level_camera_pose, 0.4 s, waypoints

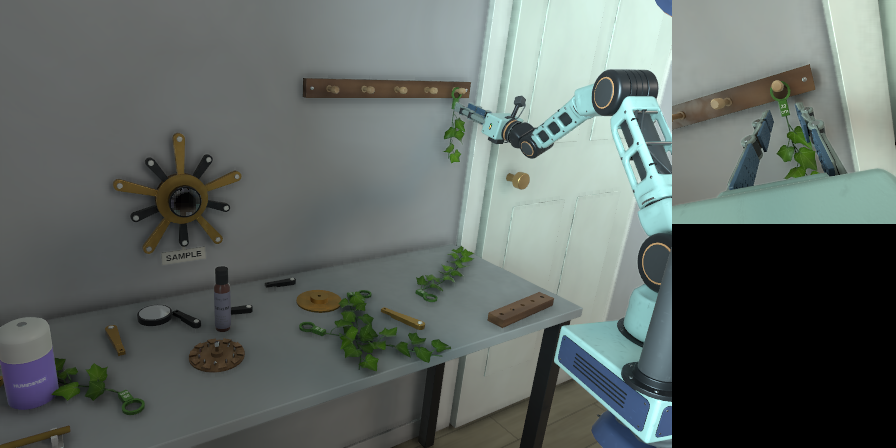R 414 148 1595, -49 -21 85, 86 1 51, 41. Base. Camera 635, 2 32 95, 100 -5 0
R604537649451479585586501551041 B500500500

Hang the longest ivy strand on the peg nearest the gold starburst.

R603547633450495586582527550041
